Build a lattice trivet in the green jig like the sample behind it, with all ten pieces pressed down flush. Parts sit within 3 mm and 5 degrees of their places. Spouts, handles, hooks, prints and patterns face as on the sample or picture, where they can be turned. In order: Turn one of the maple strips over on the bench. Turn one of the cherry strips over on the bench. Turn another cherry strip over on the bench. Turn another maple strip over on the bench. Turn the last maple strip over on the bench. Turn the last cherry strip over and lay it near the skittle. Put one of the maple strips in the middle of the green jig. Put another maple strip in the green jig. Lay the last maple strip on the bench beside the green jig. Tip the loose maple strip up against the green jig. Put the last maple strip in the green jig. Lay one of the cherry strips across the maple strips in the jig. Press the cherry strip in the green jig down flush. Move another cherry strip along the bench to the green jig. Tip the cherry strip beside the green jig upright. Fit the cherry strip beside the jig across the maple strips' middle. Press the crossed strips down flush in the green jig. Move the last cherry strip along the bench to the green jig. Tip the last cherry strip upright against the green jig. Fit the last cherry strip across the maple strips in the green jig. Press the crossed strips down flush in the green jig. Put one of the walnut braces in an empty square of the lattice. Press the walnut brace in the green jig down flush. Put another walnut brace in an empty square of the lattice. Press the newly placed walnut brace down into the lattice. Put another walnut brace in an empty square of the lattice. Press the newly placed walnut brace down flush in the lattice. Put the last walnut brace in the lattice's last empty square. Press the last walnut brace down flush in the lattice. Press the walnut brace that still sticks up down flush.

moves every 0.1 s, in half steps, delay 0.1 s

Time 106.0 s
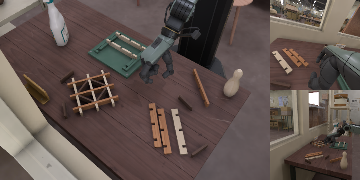C554 R516675387510594467408496460024t522527628i521590634m507552589r486549580e569632504

R538502398500522500500t500499501i501498496
R538504398500524500500t500501501i500500496m500500501r500500501
R535504401499522499500i500498499
R533508412499520499500t500503499i501494498m500500499r500501499
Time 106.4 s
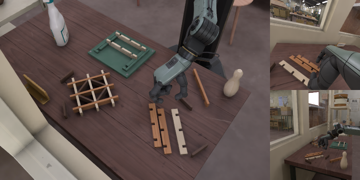C554 R525676365504594466403496477023t522527629i522587630m508552589r486548580e567627483

R527510423501518499500t500498500i500499500m500500501r501500500
R523514436501514499500t500500501i500499500r500500501
R518524450500508500500t501504499i501496499m500500499r500500499
R515534462500506500500t501500500i500500501m500500499r499500500
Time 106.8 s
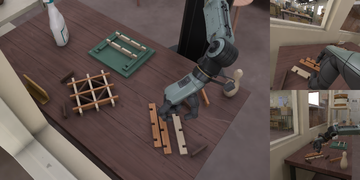C554 R531679348501594466401497489021t522528629i523584630m508552590r487548580e569617462

R512536470t500499500i500500501m500500499
R507532484500502500500t499498500m500500501r500500501
R501526499
R499514501
